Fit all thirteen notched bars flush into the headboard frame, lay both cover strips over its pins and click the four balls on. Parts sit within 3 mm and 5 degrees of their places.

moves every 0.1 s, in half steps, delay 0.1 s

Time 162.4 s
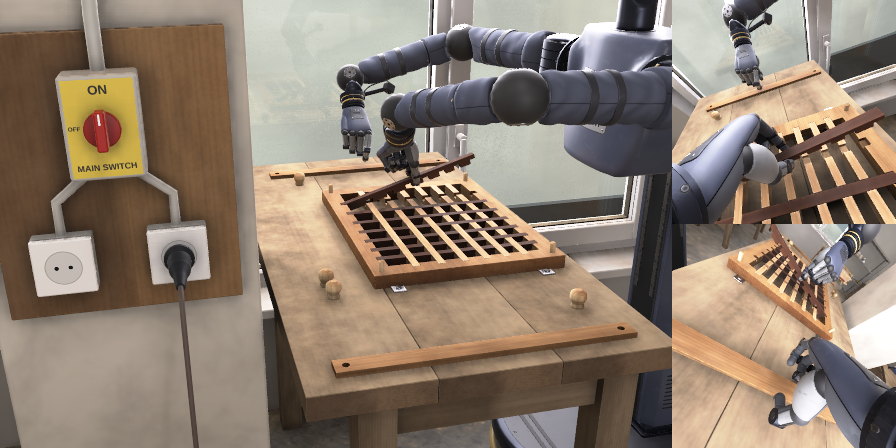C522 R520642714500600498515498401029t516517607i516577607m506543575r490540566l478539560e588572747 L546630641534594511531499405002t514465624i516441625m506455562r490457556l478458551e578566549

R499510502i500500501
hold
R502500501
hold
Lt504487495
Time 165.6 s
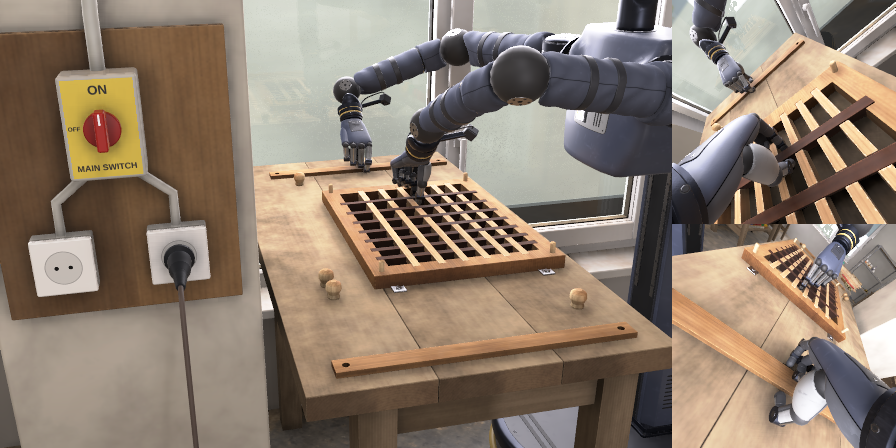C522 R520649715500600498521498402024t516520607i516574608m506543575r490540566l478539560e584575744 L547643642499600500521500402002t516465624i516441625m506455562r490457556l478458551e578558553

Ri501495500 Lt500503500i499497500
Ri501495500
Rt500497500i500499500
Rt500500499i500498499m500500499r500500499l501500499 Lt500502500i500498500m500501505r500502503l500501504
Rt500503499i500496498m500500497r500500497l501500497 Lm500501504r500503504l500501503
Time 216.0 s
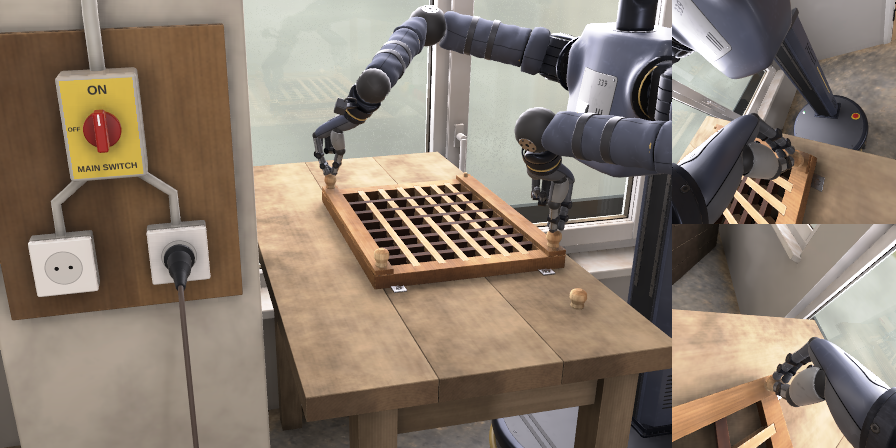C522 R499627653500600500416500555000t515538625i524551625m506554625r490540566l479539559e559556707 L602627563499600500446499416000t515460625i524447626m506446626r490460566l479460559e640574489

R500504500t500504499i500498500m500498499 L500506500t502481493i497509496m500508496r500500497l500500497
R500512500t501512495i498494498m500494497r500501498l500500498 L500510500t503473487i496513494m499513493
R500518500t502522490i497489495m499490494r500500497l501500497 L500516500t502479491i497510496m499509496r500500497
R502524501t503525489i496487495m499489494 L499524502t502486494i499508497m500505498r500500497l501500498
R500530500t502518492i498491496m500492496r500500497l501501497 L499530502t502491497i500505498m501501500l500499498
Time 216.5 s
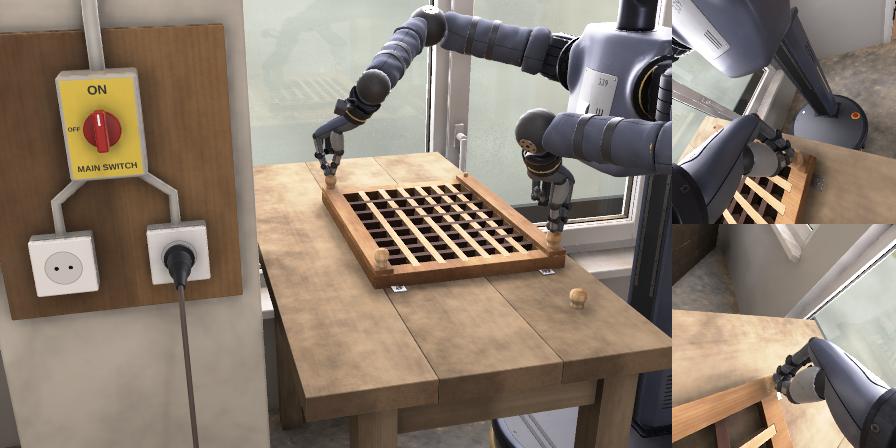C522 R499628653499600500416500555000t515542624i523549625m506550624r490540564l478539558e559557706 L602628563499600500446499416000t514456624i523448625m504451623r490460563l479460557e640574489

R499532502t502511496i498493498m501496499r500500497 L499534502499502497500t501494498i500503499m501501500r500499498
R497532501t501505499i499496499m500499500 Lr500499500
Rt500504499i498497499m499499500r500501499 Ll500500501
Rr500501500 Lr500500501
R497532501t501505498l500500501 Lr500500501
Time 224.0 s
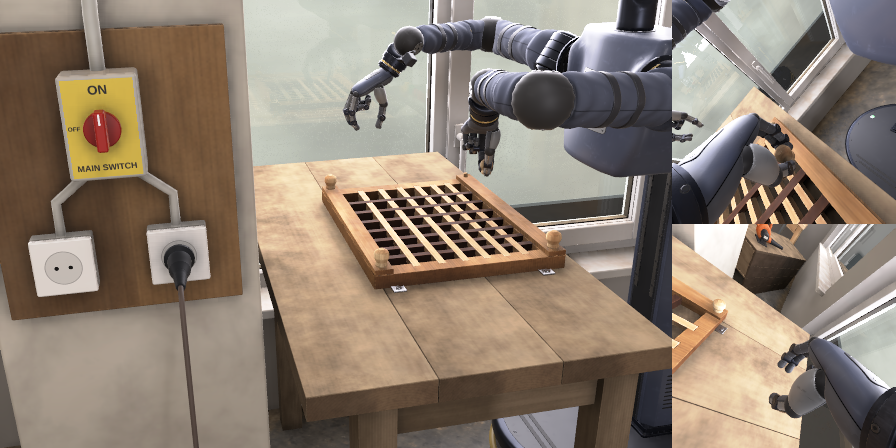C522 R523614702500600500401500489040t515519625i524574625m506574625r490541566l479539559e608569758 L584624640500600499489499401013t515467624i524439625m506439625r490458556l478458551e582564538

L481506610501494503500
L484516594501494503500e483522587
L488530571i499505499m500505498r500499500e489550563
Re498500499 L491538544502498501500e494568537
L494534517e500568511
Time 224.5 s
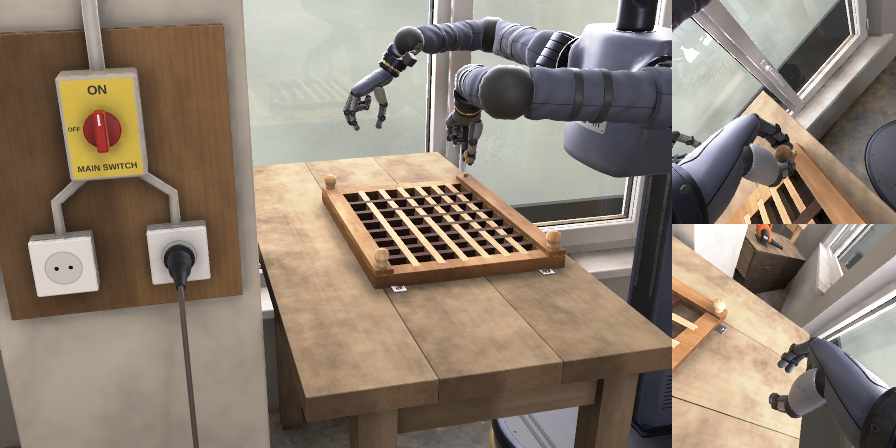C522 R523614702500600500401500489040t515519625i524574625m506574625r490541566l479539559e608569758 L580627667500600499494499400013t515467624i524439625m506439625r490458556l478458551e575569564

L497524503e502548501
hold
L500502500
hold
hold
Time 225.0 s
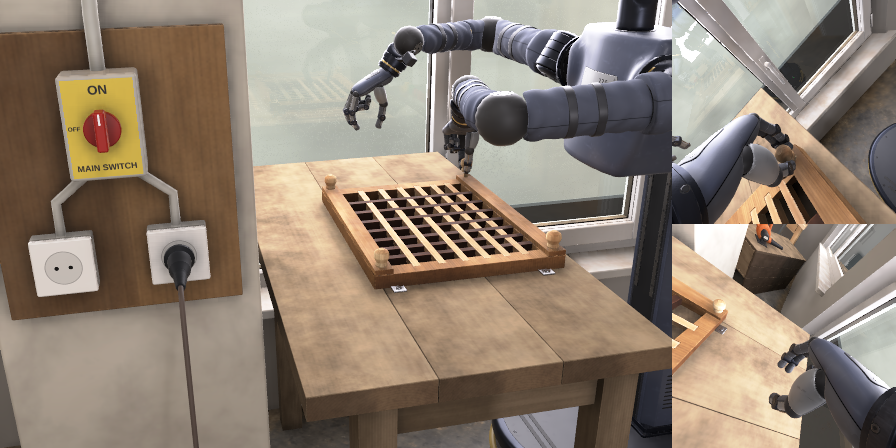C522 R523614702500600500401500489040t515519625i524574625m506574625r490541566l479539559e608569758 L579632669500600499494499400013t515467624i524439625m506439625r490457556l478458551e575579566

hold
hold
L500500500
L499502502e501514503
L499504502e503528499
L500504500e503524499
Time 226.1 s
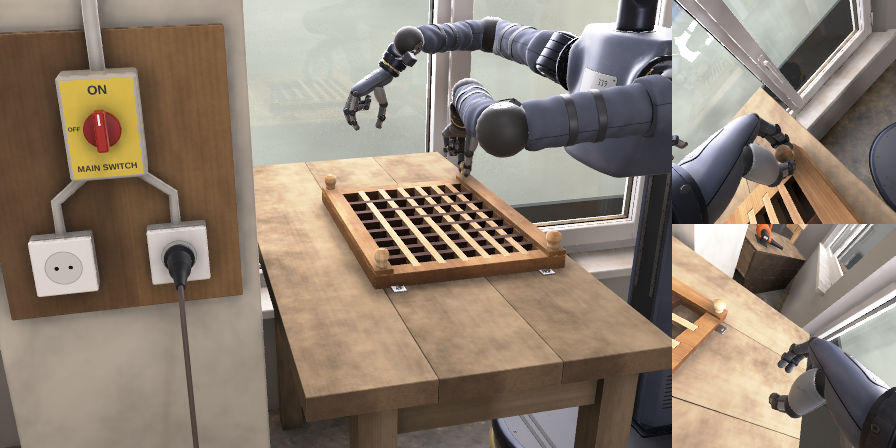C522 R523614702500600500401500489040t515519625i524574625m506574625r490541566l479539559e608569758 L579634669500600499494499400013t516467624i524439626m506439625r490457556l478458551e576584566

L500506500
hold
hold
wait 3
Lt500496499i500503499m500503499
Lt500499500i500501500m500501500
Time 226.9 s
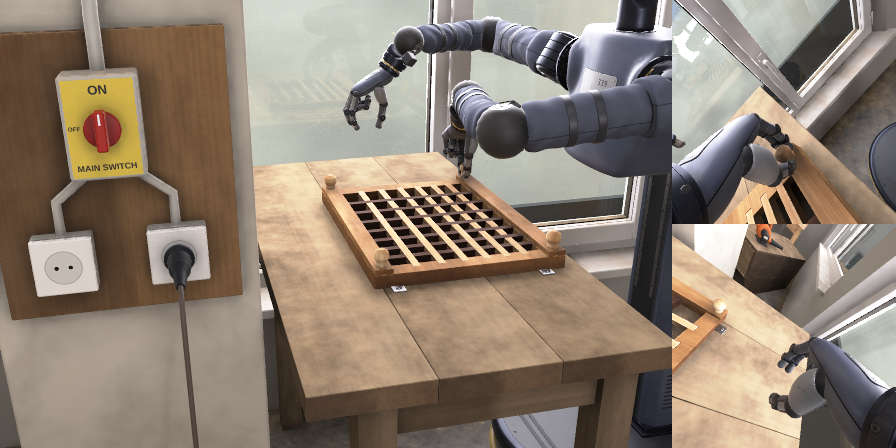C522 R523614702500600500401500489040t515519625i524574625m506574625r490541566l479539559e608569758 L579635669500600499494499400013t516467624i524439625m506439625r490457556l478458551e576585566

Lt500501500i500498500m500498500
Lt500502500i500497500m500497500
Lt500504500i500496500m500496500
Lt500508500i500492500m500492500r500501502l500501501
Lr500501504l500502504
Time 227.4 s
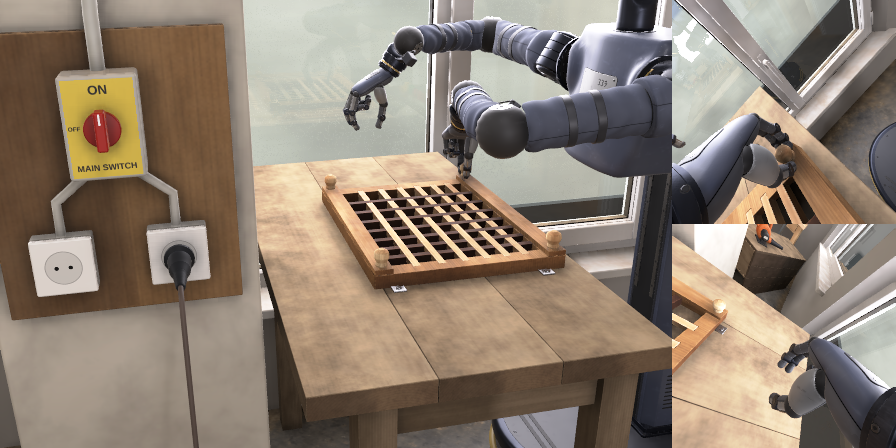C522 R523614702500600500401500489040t515519625i524574625m506574625r490541566l479539559e608569758 L579635669500600499494499400019t515470624i524436626m506436625r490457556l478458551e576585566

Ll500501503
Lr500501506l501501505
Lr500501505l501501504
L501494498r500501505l501501504
L501486498r500500502
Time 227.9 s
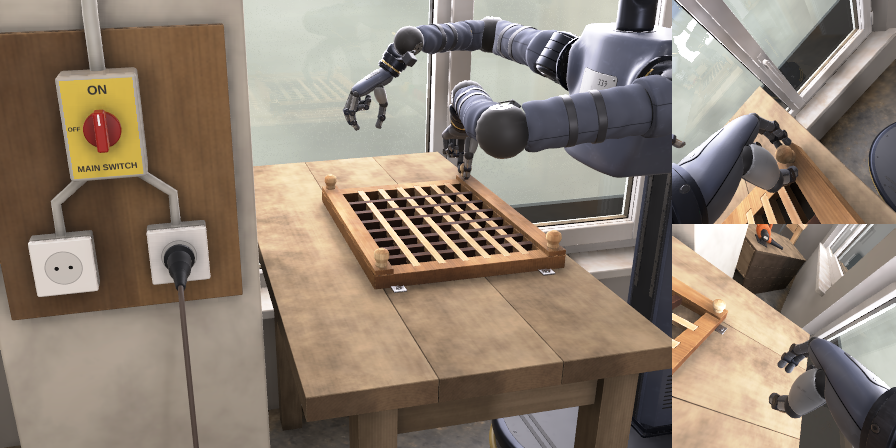C522 R523614702500600500401500489040t515519625i524574625m506574625r490541566l479539559e608569758 L579635669500600499494499400033t515477624i524429626m506429625r490459563l479461557e576585566

L500478500r500500502
L502474501l500500501
L501474503
L501476503
L500484500
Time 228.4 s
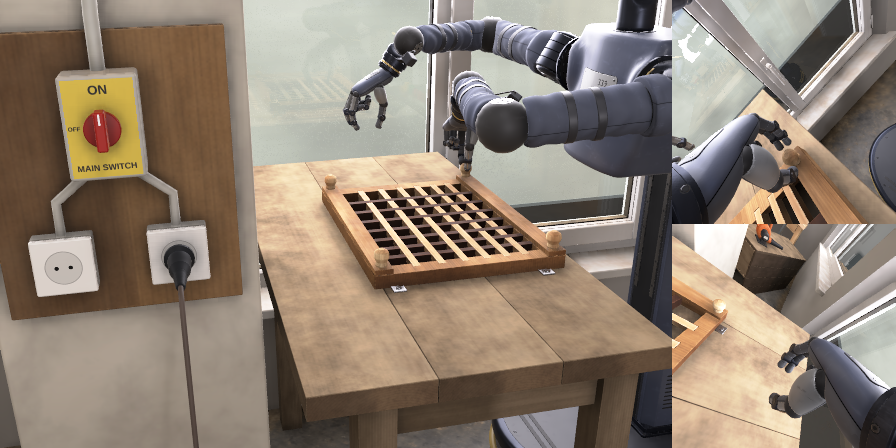C522 R523614702500600500401500489040t515519625i524574625m506574625r490541566l479539559e608569758 L579629669500600499494499400033t515477624i524429626m506429625r490459566l479461560e576582566

hold
hold
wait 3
Lt500495500i500506500m500504500
hold
Li500506500m500504500
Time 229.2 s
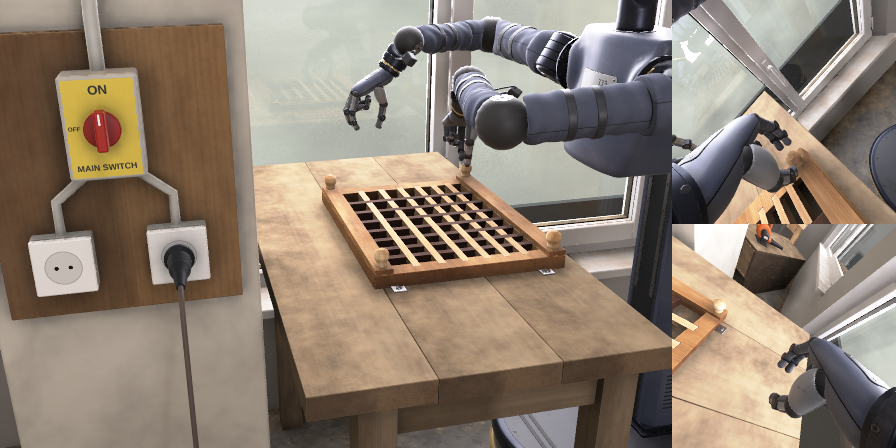C522 R523614702500600500401500489040t515519625i524574625m506574625r490541566l479539559e608569758 L579628669500600499494499400031t515476624i524430626m506430625r490459566l479461560e576581566

Lt500496500i500506500m500504500
Lt499496500i500506500m500504500
Lt499496500i500506500m500504500
Lt500496500i500506499m500504500
Lt500496500i500506499m500504500
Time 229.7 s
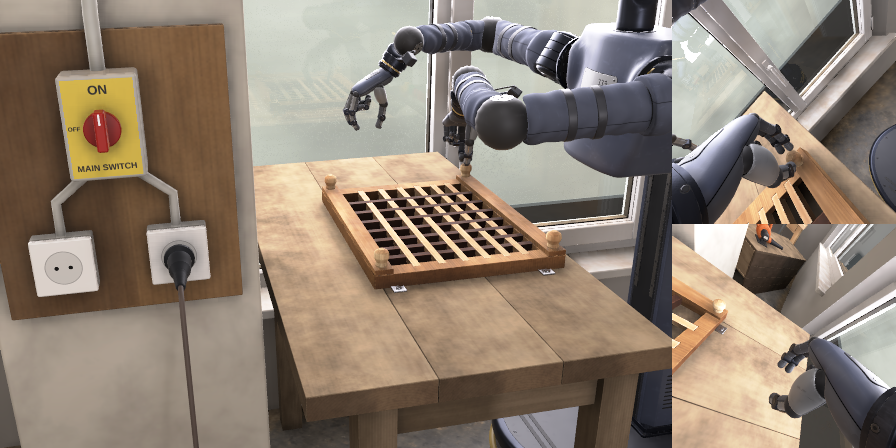C522 R523614702500600500401500489040t515519625i524574625m506574625r490541566l479539559e608569758 L579628669500600499494499400016t515469624i524440626m506437625r490459566l479461560e576581566

Lt500496500i500506500m500504500
Lt500496500m500504500
Lt500495500i500504500m500504500
Lt500495500m500505500
Lt500495500m500505500
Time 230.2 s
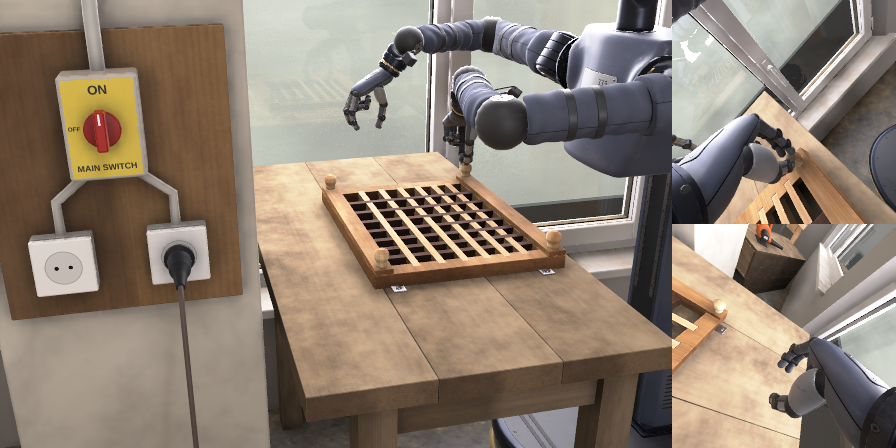C522 R523614702500600500401500489040t515519625i524574625m506574625r490541566l479539559e608569758 L579628669500600499494499400003t515463624i524448626m506443625r490459566l479461560e576581566

Lt500495500m500505500
Lt500498499i499502500m500501500
L500504500t501489496i498506498m499505498r500500498l500500499
L500510500t502481492i497510496m499508496r500500497l501500497
L501516498t501487495i498506497m499505497
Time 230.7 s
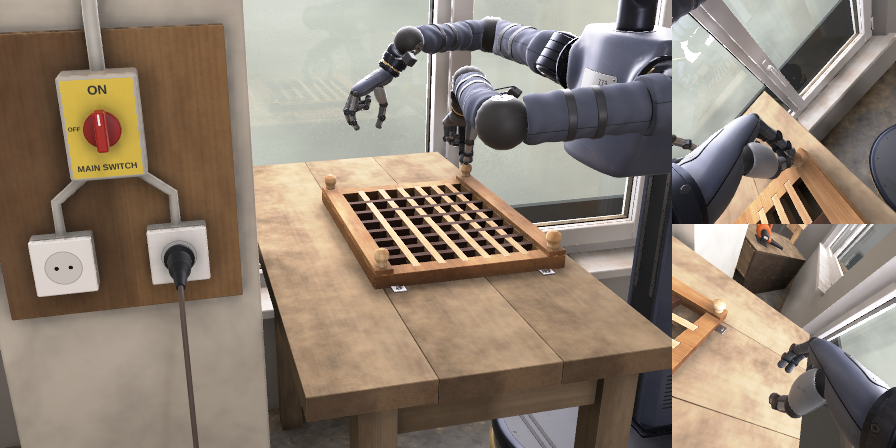C522 R523614702500600500401500489040t515519625i524574625m506574625r490541566l479539559e608569758 L579628670500600499494499400000t515458624i524450626m506448625r490459566l479461560e576581566

L501524498t501493498i499504499m500501499r500500497
L501530498r500500497l500500498
L501534498t501494498l500499498
hold
Ll500499500
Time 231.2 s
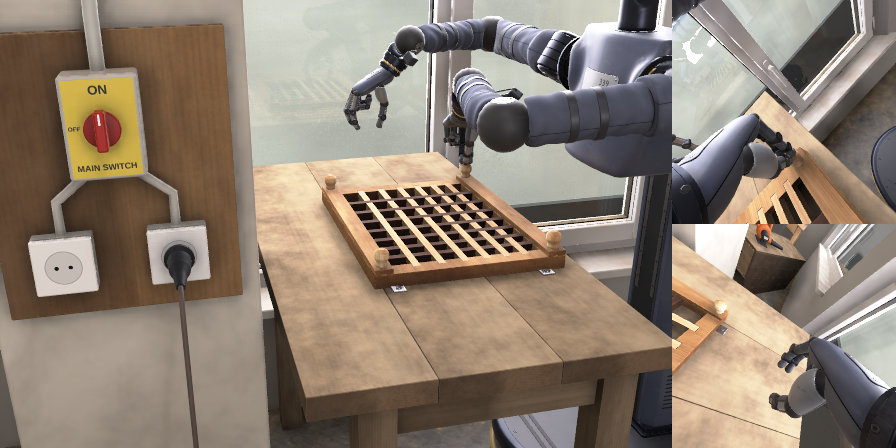C522 R523614701500600500401500489040t515519625i524574625m506574625r490541566l479539559e608569758 L579628669499600500494500400000t514457623i524450626m506449624r490460561l479460555e576582566

R498502504 Lr499499501l500500501
hold
Lr500500501
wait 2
L500514500t501497499i499501499m500499500
L500496496498500499500t501508501i501491502m501490502r500500502l500500502
L496478470500494500500t501520501i502481501m501480502l500501503e500480465
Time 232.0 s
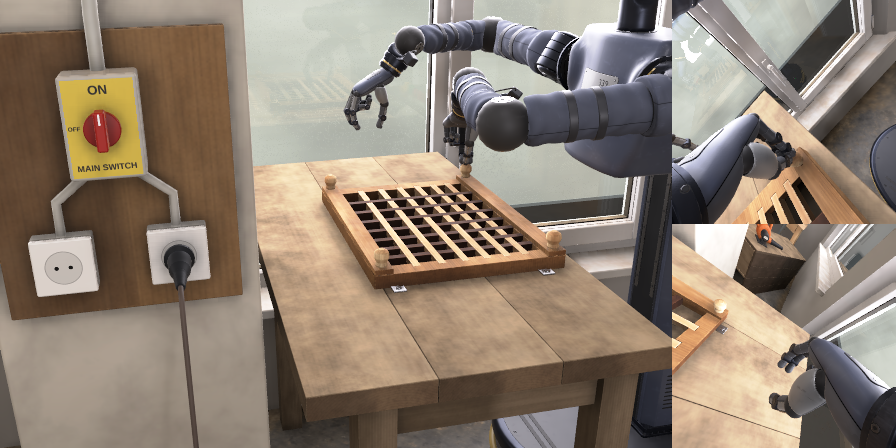C522 R523614702500600500401500489040t515519625i524574625m506574625r490541566l479539559e608569758 L579628669500600499494499400000t514457624i524451625m506448624r490459562l479460556e576582566

L494462436502488501500t501522500i502477501m500479501e504472432
L492470406502486501500t500517500i500481499m500486500r500500502e512482409
L488486389500482500500i499489498e523488392
R498502499 L486492384499480497500e534492381
Re500498500 L486492384499480497500r500500501
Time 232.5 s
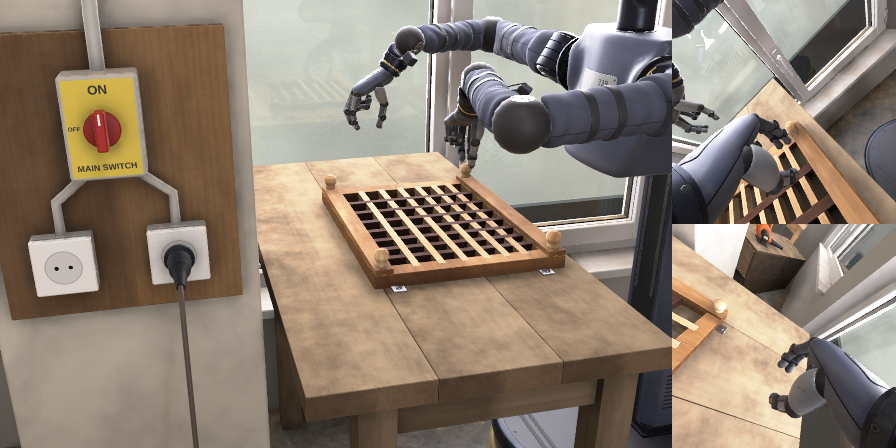C522 R523614702500600500401500489040t515519625i524574625m506574625r490541566l479539559e608569758 L577622647499600500508500400039t515480624i524426626m506426625r490459565l478461559e578577547

L487494382500482500500
L487494382500482500500
L487494382498478499500
L486494384498476499500
L486494384498474499500
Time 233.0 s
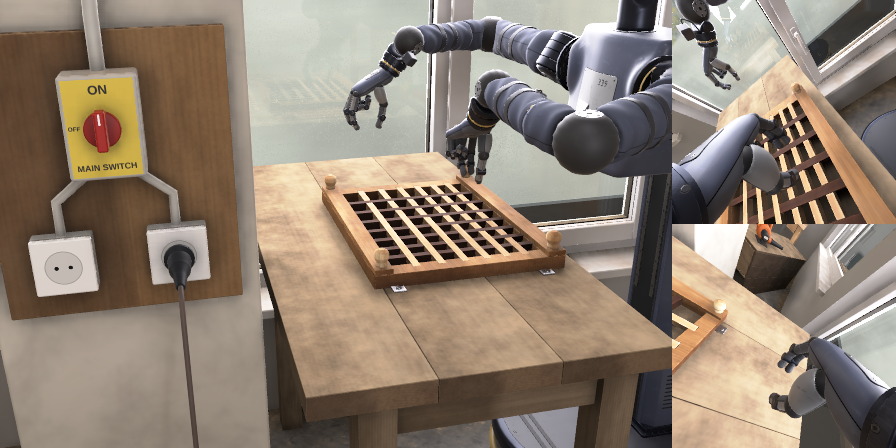C522 R523614702500600500401500489040t515519625i524574625m506574625r490541566l479539559e608569758 L573620614499600500527500404040t515481624i524425625m506426625r490460566l478461559e595576516

L486494384498470499500e591490425
Re502498501 L488494385498466499500e597488430
L488492385500462500500e601490442
L486494384500458500500
L486494384498456499500
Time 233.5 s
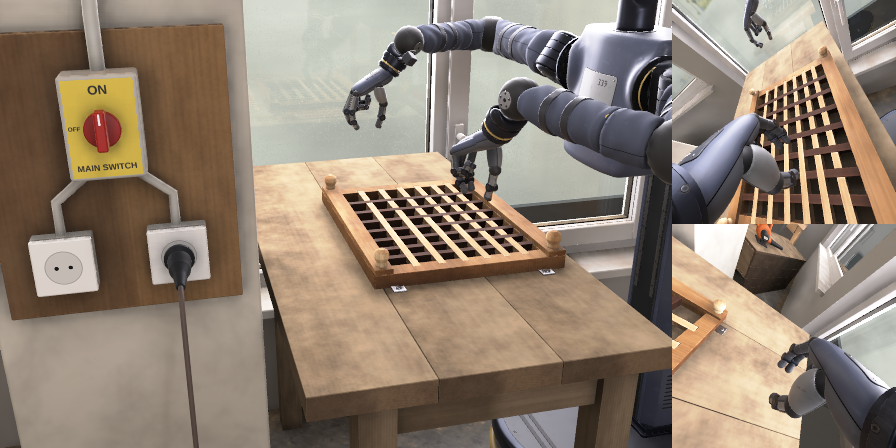C522 R523614702500600500401500489040t515519625i524574625m506574625r490541566l479539559e608568758 L570618582499600500557500418040t515481624i524425625m506426625r490459566l478461559e622574495

L486494384498454499500
L486494384500450500500
L486494384500448500500
L486492384498446499500
L487492387497444501500
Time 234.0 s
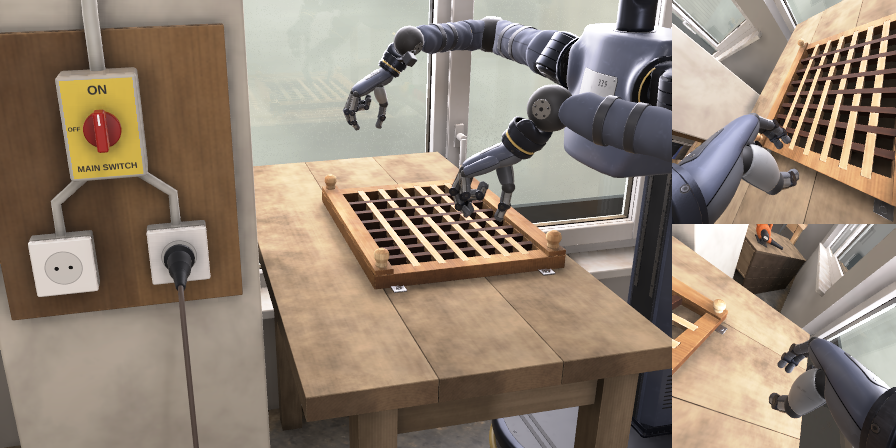C522 R523614702500600500401500489040t515519625i524574625m506574625r490541566l479539559e608569758 L566616549500600500588500453040t515481624i524425625m506426625r490459566l478461559e648574488

L487494387499442502500
L487494389500444500500
L488494391498446499500
R500500500 L487494402498450499500
L490496416500458500500
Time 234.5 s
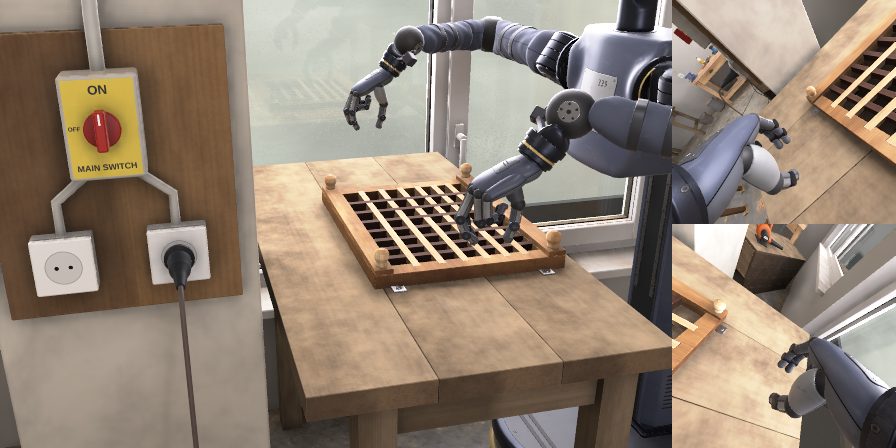C522 R523614702500600500401500489040t515519625i524574625m506574625r490541566l479539559e608569758 L563614518500600500600500505040t515481624i524425625m506426625r490459566l478461559e660573487

L494496436499468502500
L496498454497476501500
L497498477498488499500
hold
hold
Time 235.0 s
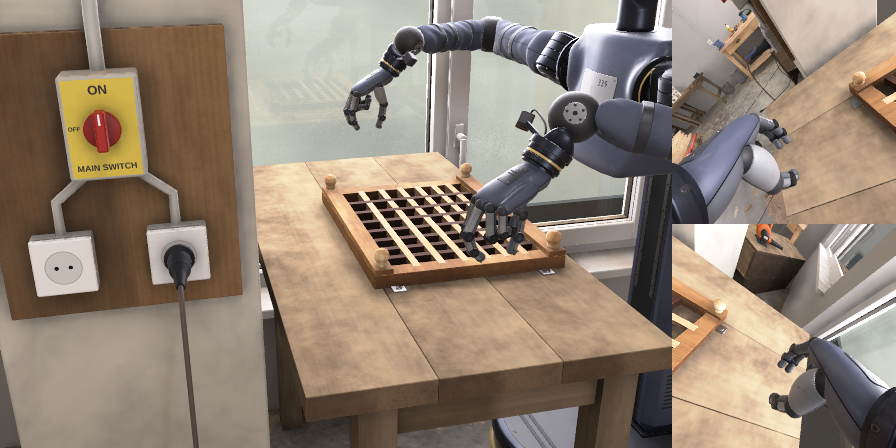C522 R523614702500600500401500489040t515519625i524574625m506574625r490541566l479539559e608569758 L561614505500600500596500528040t515481624i524425625m506426625r490459566l478461559e662573487

hold
L500500500
hold
hold
hold
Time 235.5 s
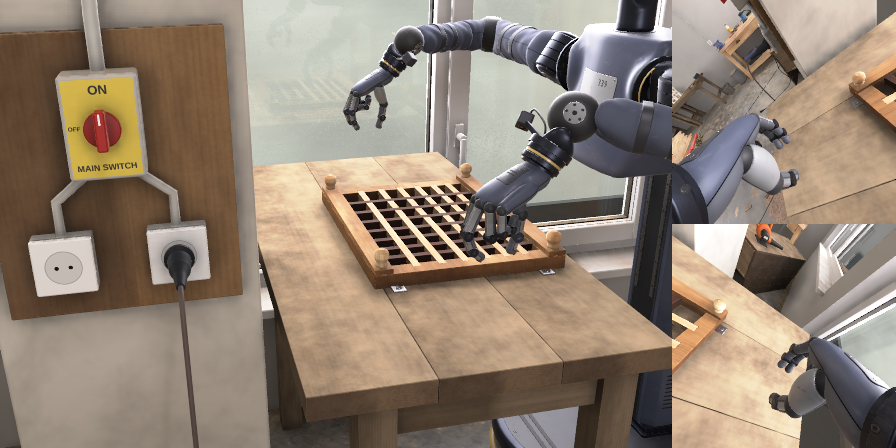C522 R523614702500600500401500489040t515519625i524574625m506574625r490541566l479539559e608569758 L561614505500600499596500528040t515481624i524425625m506426625r490459566l478461559e662573487

hold
hold
hold
hold
hold
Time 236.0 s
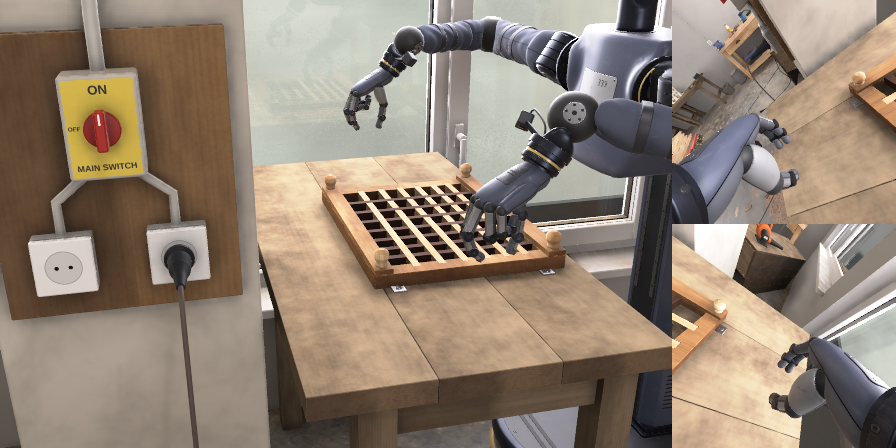C522 R523614702500600500401500489040t515519625i524574625m506574625r490541566l479539559e608569758 L561614505500600499596500528040t515481624i524425625m506426625r490459566l478461559e662573487

done
